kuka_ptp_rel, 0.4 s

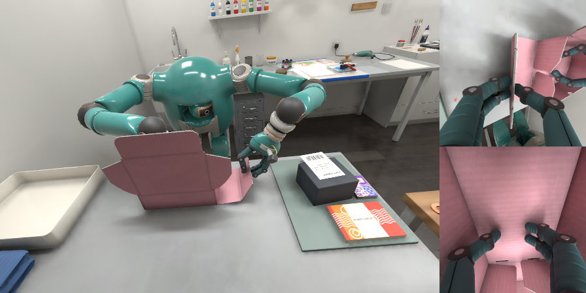R joints 115 45 -72 81 -82 83 63, 569 -19 821, -3 20 -98, -100 2 4, 39, tips 0 -29 145, 12 28 147, -12 28 147. L joints 92 73 -48 93 -69 80 -52, 557 183 857, -1 -52 -85, -3 -85 52, 0, tips 0 7 142, 12 -9 145, -12 -9 145. Torso joints 331. Base. Camera 1043 119 1293, -83 -2 -56, 4 99 -9

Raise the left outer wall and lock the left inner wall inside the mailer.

R: GRIP(44.7)
L: PTP_REL {A1 -0.08, A2 0.07, A3 0.05, A4 -0.24, A5 0.07, A6 0.10, A7 -0.32}
L: SET_thumb({thumb_x 0.0, thumb_y -2.0, thumb_z -0.7})
L: SET_index({index_x 0.0, index_y 1.1, index_z -0.6})
L: SET_middle({middle_x 0.0, middle_y 2.2, middle_z -0.8})
